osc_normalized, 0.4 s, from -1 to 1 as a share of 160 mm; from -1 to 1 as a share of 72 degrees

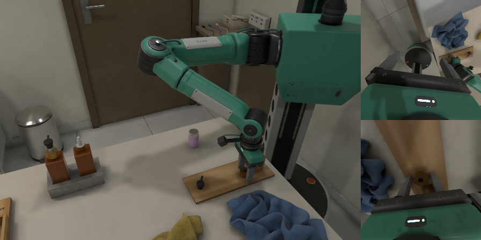R 425 -257 24, 0 0 -100, -92 -38 0, 52. L 572 45 374, 0 0 -100, 0 -100 0, 110. Base. Camera 1118 -375 740, -79 -12 -60, -14 99 -1

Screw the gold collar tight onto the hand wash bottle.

[0.000, 0.000, 0.000, 0.000, 0.000, 0.000, 0.55, 0.000, 0.000, 0.000, 0.000, 0.000, 0.000, -1.00, 0.000, 0.000, 0.000]
